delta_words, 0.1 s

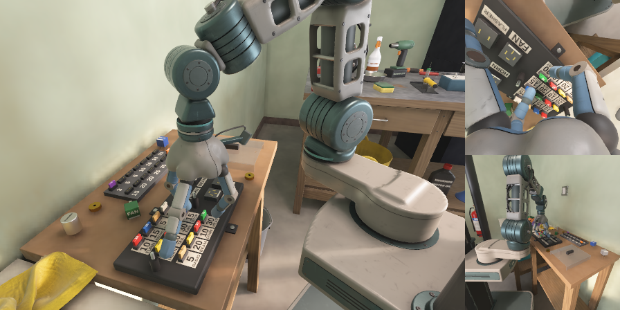R -68 330 368, -2 100 -1, -31 -1 -95, 160, tips 0 -126 136, 30 0 157, 0 126 136, -34 0 159. Base. Camera 387, -1 50 87, 100 2 0

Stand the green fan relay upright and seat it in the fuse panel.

R left 26 up 29 away 1 cw 13t500501500i500500500m500500500r503500499 B500500500
